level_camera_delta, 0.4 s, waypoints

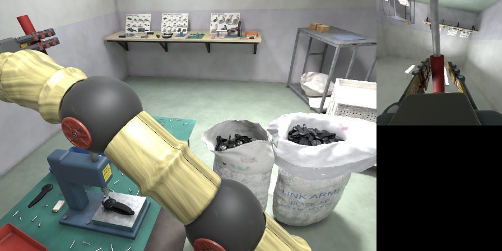R -438 140 737, 24 0 97, -95 20 23, 46. Base. Camera 1532, -2 53 85, 100 4 0

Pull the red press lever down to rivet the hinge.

R512502557500499500500 B500500500
